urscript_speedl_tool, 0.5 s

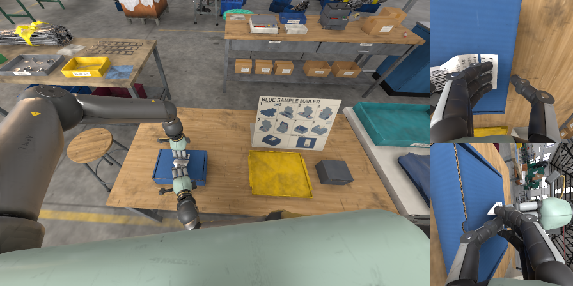R -172 688 314, -32 32 89, 4 -94 35, 0, tips 0 -6 144, 23 -3 144, 0 8 148, -23 -3 143. L -169 706 426, 0 100 9, 4 -9 100, 32, tips 0 26 145, 23 -24 146, 0 -24 146, -23 -23 146. Base. Head -6 56. Camera 1585, 0 83 56, 100 0 0

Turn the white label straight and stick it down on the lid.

speedl(in_tool([0.000, 0.000, 0.001, 0.00, 0.00, 0.00]), a=5) # right
rq_move(224) # right
set_thumb([0.000, -0.025, 0.001]) # right
set_index([0.000, 0.031, 0.004]) # right
set_middle([0.000, 0.018, -0.002]) # right
set_ring([0.000, 0.027, 0.002]) # right
speedl(in_tool([0.000, 0.000, 0.000, 0.00, 0.00, 0.00]), a=5) # left
rq_move(186) # left
set_thumb([0.000, 0.000, 0.000]) # left
set_index([0.000, -0.002, 0.000]) # left
set_middle([0.000, -0.001, 0.002]) # left
set_ring([0.000, -0.002, 0.001]) # left
set_base([0.000, 0.000, 0.000])
set_head([0.00, 0.00])
